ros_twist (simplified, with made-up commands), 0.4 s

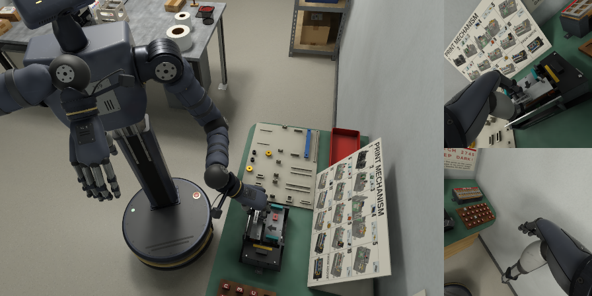R 434 73 476, 0 0 -100, 100 0 0, 96, tips 15 -12 123, 21 106 124, 4 106 125, -13 107 122, -28 104 102. L 443 408 99, 1 10 -99, -44 -89 -9, 7, tips 15 -34 124, 24 -56 125, 6 -56 126, -10 -43 56, -22 -42 51. Base. Camera 861 269 1020, -61 7 -79, 22 97 -8

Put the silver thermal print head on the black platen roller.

right_twist: {linear: {x: 0.000, y: 0.000, z: 0.000}, angular: {x: 0.00, y: 0.00, z: 0.00}}
right_gripper: {position: 0.096}
right_thumb: {thumb_x: 0.000, thumb_y: 0.000, thumb_z: 0.000}
right_index: {index_x: 0.000, index_y: 0.000, index_z: 0.000}
right_middle: {middle_x: 0.000, middle_y: 0.000, middle_z: 0.000}
right_ring: {ring_x: 0.000, ring_y: 0.000, ring_z: 0.000}
right_little: {little_x: 0.000, little_y: 0.000, little_z: 0.000}
left_twist: {linear: {x: -0.001, y: -0.001, z: -0.017}, angular: {x: 0.00, y: 0.00, z: 0.00}}
left_gripper: {position: 0.000}
left_thumb: {thumb_x: 0.004, thumb_y: -0.001, thumb_z: 0.000}
left_index: {index_x: 0.000, index_y: 0.000, index_z: 0.000}
left_middle: {middle_x: 0.000, middle_y: 0.000, middle_z: 0.000}
left_ring: {ring_x: 0.000, ring_y: 0.000, ring_z: 0.000}
left_little: {little_x: 0.000, little_y: 0.000, little_z: 0.000}
cmd_vel: {linear: {x: 0.000, y: 0.000}, angular: {z: 0.000}}
